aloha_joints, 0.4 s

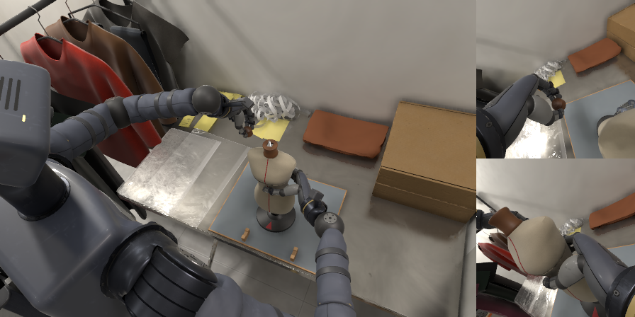R joints 17 45 -39 93 136 -34 -12, 494 -101 231, -19 97 -17, 98 19 1, 70, tips 15 4 124, 21 90 125, 4 88 125, -13 87 121, -28 106 101. L joints 64 23 -68 104 34 -94 86, 568 35 301, 2 -18 -98, -96 -27 3, 21, tips 15 -27 124, 24 -62 126, 6 -64 125, -10 -42 56, -22 -42 51. Torso joints 793. Base. Camera 44 -444 1005, 45 47 -76, 59 -79 -14
[1.123, 0.403, -1.182, 1.810, 0.588, -1.643, 1.502, 0.22, 0.015, -0.027, 0.124, 0.024, -0.062, 0.126, 0.006, -0.064, 0.125, -0.010, -0.042, 0.056, -0.022, -0.042, 0.051, 0.300, 0.779, -0.687, 1.617, 2.373, -0.594, -0.207, 0.73, 0.015, 0.004, 0.124, 0.021, 0.090, 0.125, 0.004, 0.088, 0.125, -0.013, 0.087, 0.121, -0.028, 0.106, 0.101, 0.793, 0.000, 0.000, 0.000]

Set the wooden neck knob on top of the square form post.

[1.245, 0.256, -1.113, 1.845, 0.674, -1.832, 1.577, 0.06, 0.017, -0.046, 0.119, 0.022, -0.052, 0.123, 0.006, -0.055, 0.122, -0.011, -0.043, 0.056, -0.021, -0.041, 0.051, 0.300, 0.780, -0.687, 1.616, 2.374, -0.594, -0.206, 0.58, 0.016, 0.023, 0.124, 0.021, 0.079, 0.125, 0.004, 0.081, 0.125, -0.013, 0.084, 0.121, -0.028, 0.106, 0.101, 0.793, 0.000, 0.000, 0.000]
